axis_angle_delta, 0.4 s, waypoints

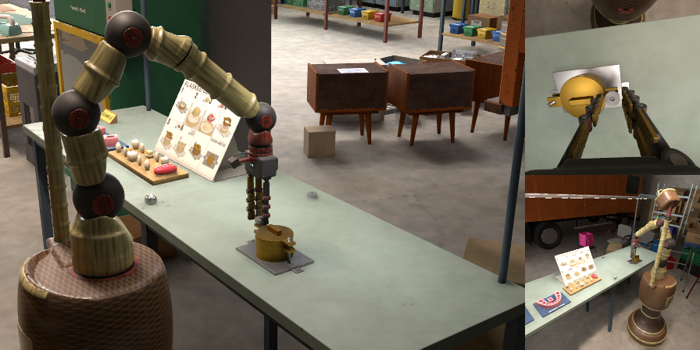R 465 -50 960, -1 0 -100, -4 100 0, 39. Base. Camera -428 -1745 1786, 44 83 -35, 88 -47 0

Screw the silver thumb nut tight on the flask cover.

position: 0.1 0.0 0.0; rotation: 0.01 0.00 1.00 52.9
base: 0.0 -0.1 0.0
